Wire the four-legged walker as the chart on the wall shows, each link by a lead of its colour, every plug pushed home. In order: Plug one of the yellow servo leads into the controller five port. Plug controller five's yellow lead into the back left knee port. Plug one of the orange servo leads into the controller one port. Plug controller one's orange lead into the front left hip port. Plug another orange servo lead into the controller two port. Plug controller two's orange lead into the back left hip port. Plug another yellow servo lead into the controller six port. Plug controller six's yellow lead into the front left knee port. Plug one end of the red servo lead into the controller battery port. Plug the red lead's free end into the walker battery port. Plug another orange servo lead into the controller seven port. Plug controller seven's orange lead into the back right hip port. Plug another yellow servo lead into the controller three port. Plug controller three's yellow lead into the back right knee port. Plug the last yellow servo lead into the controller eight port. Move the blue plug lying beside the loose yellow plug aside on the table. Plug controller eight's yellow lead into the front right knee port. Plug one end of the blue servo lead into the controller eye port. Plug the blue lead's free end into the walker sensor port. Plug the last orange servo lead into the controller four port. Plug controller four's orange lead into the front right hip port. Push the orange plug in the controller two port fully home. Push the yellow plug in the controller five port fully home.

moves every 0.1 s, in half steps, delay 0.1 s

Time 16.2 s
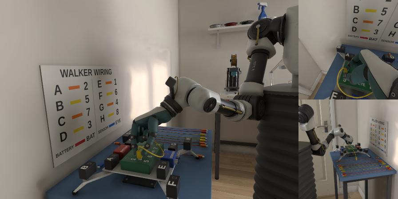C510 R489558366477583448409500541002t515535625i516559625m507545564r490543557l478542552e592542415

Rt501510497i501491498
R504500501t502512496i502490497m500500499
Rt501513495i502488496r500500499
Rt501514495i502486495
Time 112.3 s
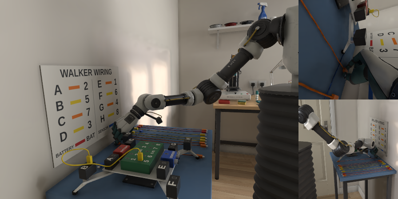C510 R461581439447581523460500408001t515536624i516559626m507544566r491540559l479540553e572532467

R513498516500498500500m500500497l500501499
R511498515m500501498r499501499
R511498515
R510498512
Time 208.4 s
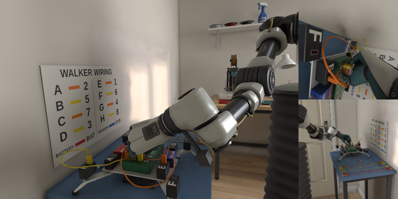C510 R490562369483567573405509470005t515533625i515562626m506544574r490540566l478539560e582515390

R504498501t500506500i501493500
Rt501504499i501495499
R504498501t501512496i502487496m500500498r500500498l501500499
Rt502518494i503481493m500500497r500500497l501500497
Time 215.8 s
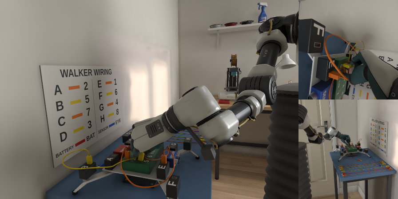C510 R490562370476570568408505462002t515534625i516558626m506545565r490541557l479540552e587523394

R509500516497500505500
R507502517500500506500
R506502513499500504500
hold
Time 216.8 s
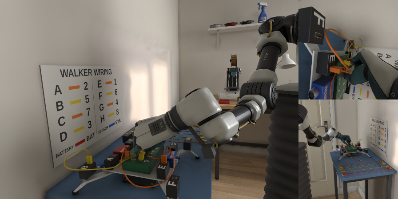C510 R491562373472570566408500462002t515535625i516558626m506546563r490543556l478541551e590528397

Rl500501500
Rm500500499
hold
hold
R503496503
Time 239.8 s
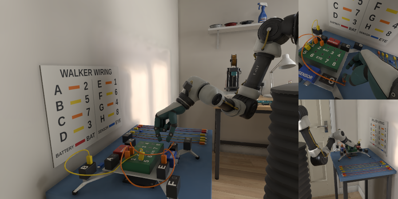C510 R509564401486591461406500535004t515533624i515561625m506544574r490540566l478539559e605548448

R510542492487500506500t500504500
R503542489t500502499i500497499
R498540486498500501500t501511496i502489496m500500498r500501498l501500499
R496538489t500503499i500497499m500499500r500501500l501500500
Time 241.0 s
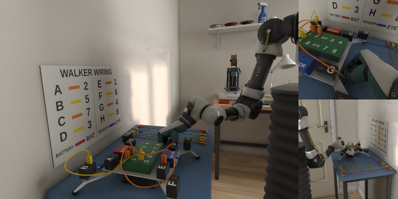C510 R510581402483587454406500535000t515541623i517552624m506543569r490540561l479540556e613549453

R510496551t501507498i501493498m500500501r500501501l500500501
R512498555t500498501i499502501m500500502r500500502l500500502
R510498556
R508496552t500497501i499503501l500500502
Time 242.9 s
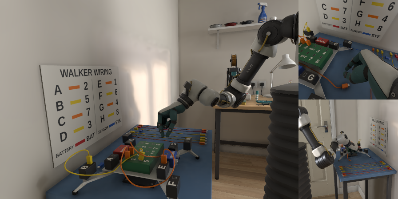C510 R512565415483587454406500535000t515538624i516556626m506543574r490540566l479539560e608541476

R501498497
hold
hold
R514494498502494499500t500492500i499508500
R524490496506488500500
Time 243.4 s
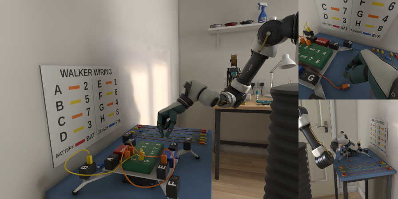C510 R511565415483587454406500535000t515538624i516556626m506543574r490540566l479539560e608541475

R524488496510480499500
R515490495514472498500
R509494495516466497500t500499500
R509496495516466499500
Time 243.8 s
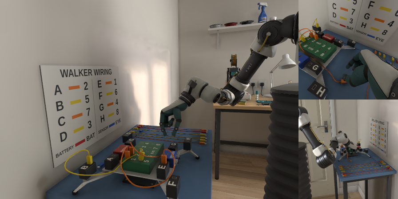C510 R516564415492591460401499517008t515530624i515563626m506543575r490540566l479539560e606538480

R509498495516466499500
R509500495516466499500
R507504496516464499500
R507508496515466499500
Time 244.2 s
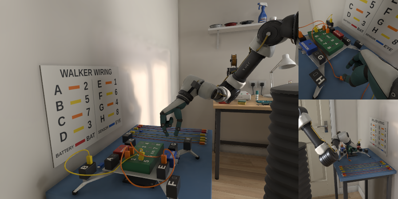C510 R518564415500595468400499496008t515530624i515563626m506543575r490540566l479539560e603535483

R505516496510476499500
R503520497506488500500
R503514497
hold
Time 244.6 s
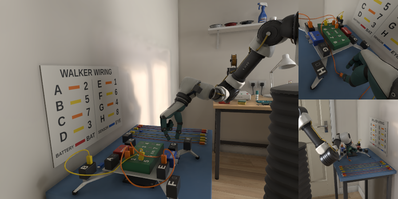C510 R519569415505597475402500481008t515530624i515563626m506543575r490540566l479539560e603535482

hold
hold
R499520498
R497542499
R500552500
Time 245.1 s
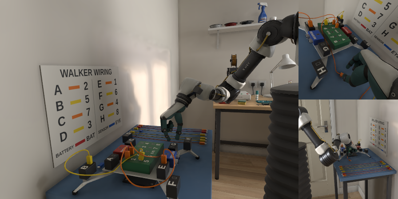C510 R519570414505597475402500481008t515530624i515563626m506543575r490540566l479539560e603536481

R500542500498500501500
R502532499
R502520499
R501510497
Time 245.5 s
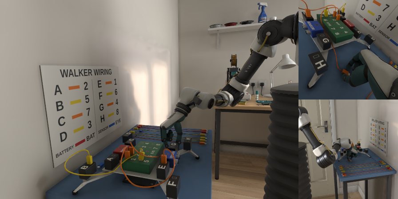C510 R518579415505596474402500481008t515530624i515563626m506543575r490540566l479539560e607539478

hold
hold
hold
Rt500504500i501494500
hold
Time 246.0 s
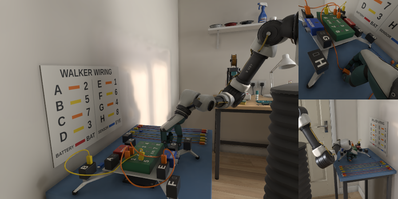C510 R518581414505596474402500481008t515530624i515563626m506543575r490540566l479539560e607540477

Rt500504500i501493500
Rt500502500
Rt500504499i500495498m500500499r500500499l500500499
Rt500508497i501491496m500500497r500500497l500500497
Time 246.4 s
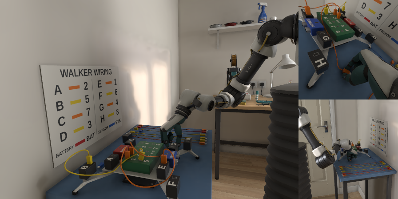C510 R518581414505596474402500481003t515533625i516558626m506543575r490540566l479539560e607540477

Rt501509497l501500497
Rt501510497m500500497r500500497
Ri501492498m500500497r500500497l501501498
Rm500500497l500500498
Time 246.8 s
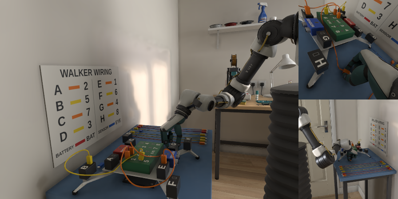C510 R518581415505596474402500481002t515533624i516557625m507544572r491540563l479539557e607540477

Rm500500497r500500497l500500498
R500496500m500500497l500500498
R493496511m500500497r499500497l500501498
R484498522
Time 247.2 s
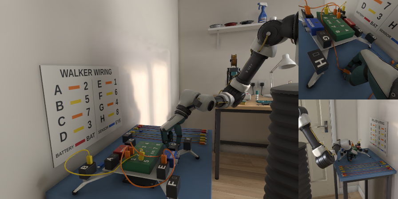C510 R518581415505596474402500481002t515533624i516557626m507544568r491540560l479540554e607540477

R480498528500502500500m500500497r500501498l500501498
R478498528500504500500
R480496528
R481496525500502500500m500501498r499501499l500501499
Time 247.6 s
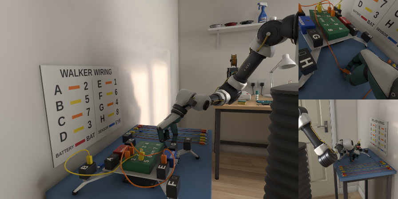C510 R514581420505596474402500482002t515533624i516557626m507544564r490541557l478541552e604536481

R488496516
R496498508
Rr500502499
R502498499
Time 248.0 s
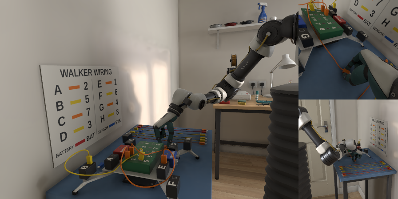C510 R512581423504596474401500483002t515533624i516557626m507545563r490541556l478542551e602533484

hold
Rt501505499i501496499
Rt501500500i500499500r500499500
Rt500498500i500502500
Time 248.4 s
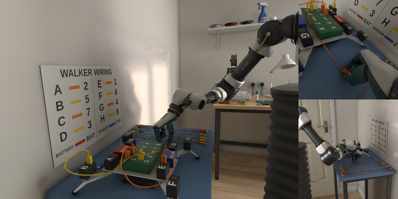C510 R512581423504596474401500483003t516533624i516558626m507545562r490543556l478542551e602533484

Rt499496500i499504500
Rt499494500i499508499m500500502r500499502l500499501
Rt499496500i499506499m500497504r500499504l501497503
Rt499500500m500500505l500499504
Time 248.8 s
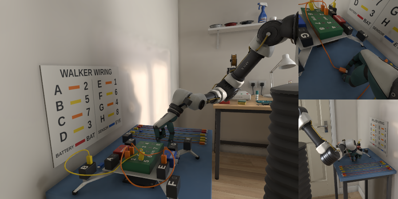C510 R512581424504596474401500483012t515527624i515564625m507544565r490541558l478541552e602533484

Rm500500504r500499506l500499503
Rm499502505
Ri500499500m499500506r500500504l501498503
R501490497r500500502
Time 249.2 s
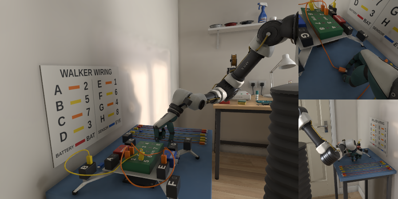C510 R512581424504596474401500483011t515529624i515566625m506544570r490540563l478540555e602533484

R501480497m500499503r500500502l501499502
R501460497l500500502
R500434500m500500501r500500501
R500434500l500501501
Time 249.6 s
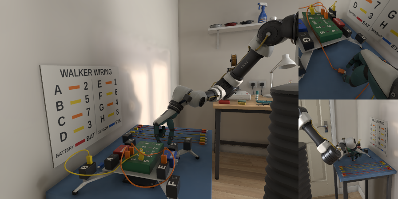C510 R512576423504596474401500483010t515529624i515565625m506543574r490540566l479538559e601531486

R501460497
hold
hold
hold
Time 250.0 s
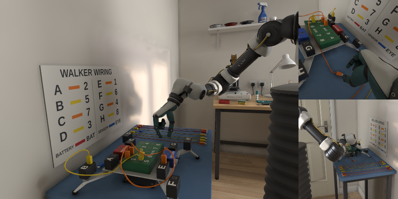C510 R512569423504596474401500483010t515529624i515565625m506543574r490540566l479539559e597526491

R503490489506500500500t500501500
R505482477513498502500t501505499i501496499m500500499r500500499
R506478473523496507500t501500500i500501500m500500501r499500500
R505484477532496508500t500503499i500497499m500500499r500500499
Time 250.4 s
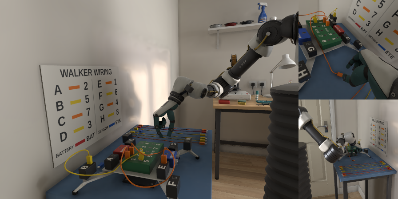C510 R512567421504598479402500482007t515531624i516563625m506543573r490540566l479539559e597529487

R505488482537496509500t501507498i501494498m500500497r500500497l501500498
R505490484539494509500t500507498
R506492486539494509500i500496499m500500497r500500497l501501497
R505494484539494509500m500500497r500500497
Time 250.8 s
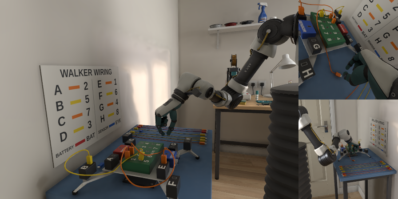C510 R513565419498600504402499479000t516537622i517558623m506543571r490540563l479539557e600541469

R505494484539494509500m500500497r500500497l500500498
R505496484539494509500t499492502i499505502m500500505r500500504l500499504
R507498483539494510500i499506502
R507502483537494511500t500493502i499505502r500501504
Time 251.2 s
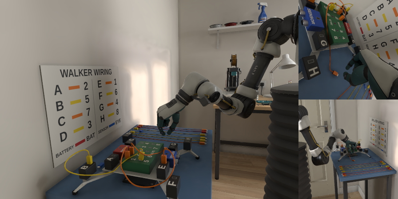C510 R513565416490594533404499474005t515532623i515562625m506543573r490540565l479539559e605548444

R507508483537494511500r500500501
R506512487537494509500
R505518490525496507500
R503520495514498504500
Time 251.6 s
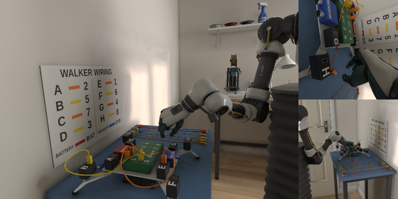C510 R514567414483583553405500470009t515529624i515564626m506543574r490540566l479539560e611550433

R501514497
R502504499
hold
hold
hold
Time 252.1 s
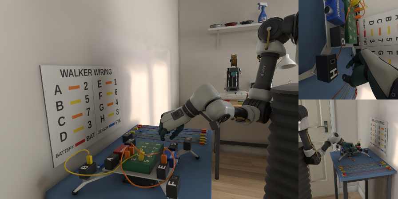C510 R514569414482582555405500469009t515529624i515564626m506543574r490540566l479539560e611550432

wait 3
R501522508
R499546515
R499554517
R498542513
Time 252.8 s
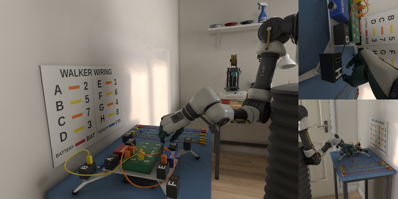C510 R514574416482582555405500470009t515529624i515564626m506543574r490540566l479539560e612550435

R500528506
R501518502
hold
R502500499
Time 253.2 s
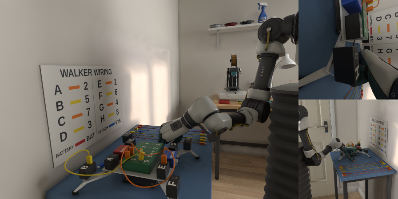C510 R513581418482582555405500470009t515529624i515564626m506543574r490540566l479539560e613550437

hold
hold
Rt500506500i500494500
hold
Rt500506500i501493500
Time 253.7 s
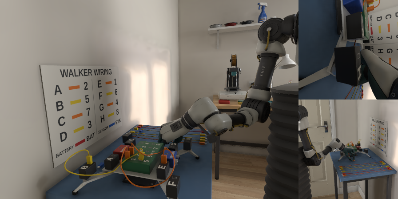C510 R513581418482582555405500470005t515532625i515562626m506543574r490540566l479539560e613550437

Rt500505500i501492500
Rt501503499i501494498
Rt501509497i502489496m500500498r500500498l500501498
Rt502515494i503484493m500500497r500500497l501500497
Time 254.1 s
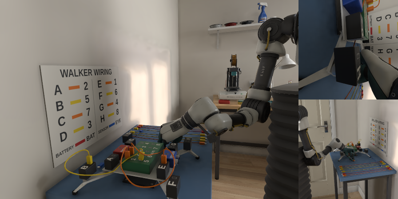C510 R513581418482582555405500469001t515534625i516558626m506543574r490540565l479539559e613550437

Rt502517494m500500497r500500497l501500497
Rt502517494i503483493m500500497r500500497l501500497
Rm500500497r500500497
Rm500500497r500500497l500500498
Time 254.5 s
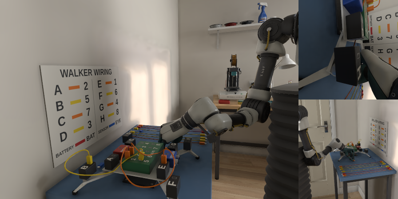C510 R513581418482582555405500469000t515535624i516558626m506544570r490540562l479539556e613550437

Rm500500497r500500497l500500498
hold
R502498499i503483494m500500497r500501498l500501498
R502486499
R501468496497500499500m500500497
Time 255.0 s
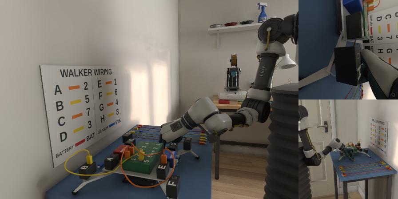C510 R513581418482582555405500470000t515535624i516558626m507544566r491540558l479540553e613550437

R496436487492502501500t501514496i502485495m500501498r499501499l500501499
R495410477487506500500t501509498i502490497m500501498
R491396467484508501500t501508498i502492497r499501499l500501499
R489394459482508502500i501492497r500502500
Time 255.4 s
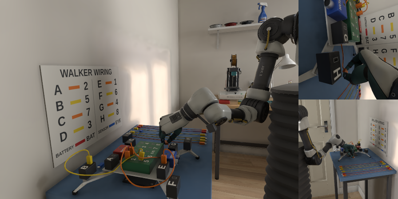C510 R512568415484585550404498472002t515535625i516558626m507545563r490541557l478541552e608549433

R485394454479510500500t501509497m500500501r500501500
R485394452477510501500l500500501
R486398450475512502500
R485400448475512500500
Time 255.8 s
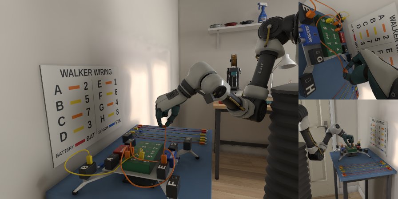C510 R509550406485591539403494478002t515535624i516558626m507545564r490542557l478542551e601545425

R483400442473512500500
R483404442473512502500
R483408440473512502500
R482410437471512501500
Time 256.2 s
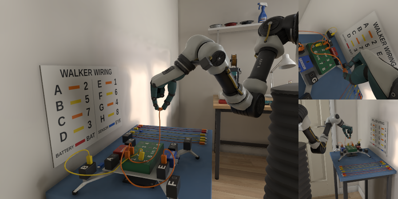C510 R506531394487596523401490488002t515535624i516558626m507545564r490542557l478542552e590537413

R480412431469512502500
R477416430469514502500
R476422426470514504500
R475426422468514504500t501509497i501490497
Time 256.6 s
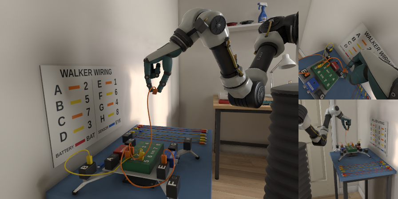C510 R501514380488599504401488499002t515535624i516558626m507545564r490542557l478542552e582525402

R471436417468514504500t501511497i502489497l501500500
R468442414467516502500t501513496i502487496m500500499l501500499
R462460414467516502500t502514496i503486495r500501499
R452478417466516505500t502515495i503484494l500500499
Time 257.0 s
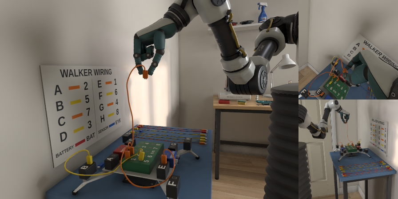C510 R494500361485597481402488514001t515535624i516558626m507545563r490542557l478542552e577509391

R445518446468514504500t502517494i503483493
R444556482468514504500
R450586520470516504500
R459594543470516504500
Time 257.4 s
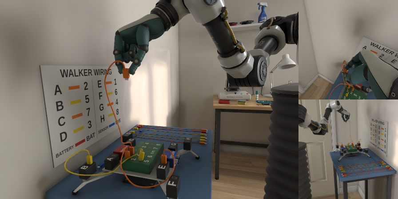C510 R483504351481591464404490525001t515535624i517557626m507545563r490543556l478542551e575508392

R469594554472514505500
R474594557472514505500t502512496i501488496
R476596556474512504500t502508498i500492498
R476594556476512504500
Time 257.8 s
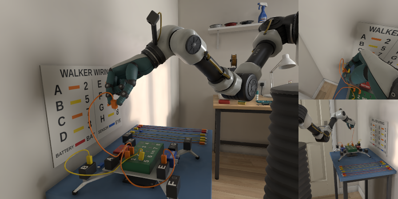C510 R475523359475582449407494536001t515535624i517558626m507545563r490543556l478542551e577521405

R480596555480510502500m500500501r500500501l501500501
R483594552482508502500i501491497
R488586540488506502500
R490572528t500509497
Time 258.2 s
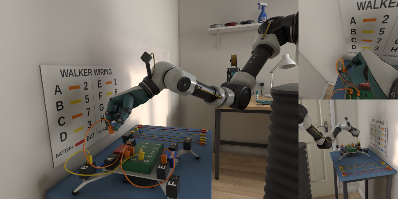C510 R470543370470573439410499543001t516535625i516558626m507545564r490543557l479542552e579531418

R497550516t500510497
R500530506500500500500t500509497
R503512501r500499500
hold
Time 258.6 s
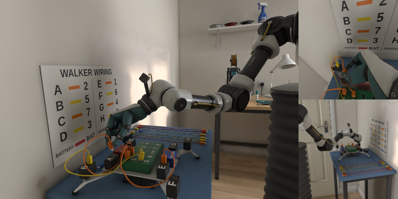C510 R469554374469572438410500545001t516535625i516558626m507545564r490543557l479542552e581533422

hold
hold
hold
R503504503504488505500
R504514507506476511500
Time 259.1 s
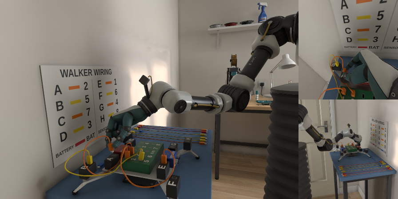C510 R469555374469572438410500544001t516535624i516558626m507545564r490542557l479542552e581533423

R505516509505480509500
R504510505
R505504503
R506502506
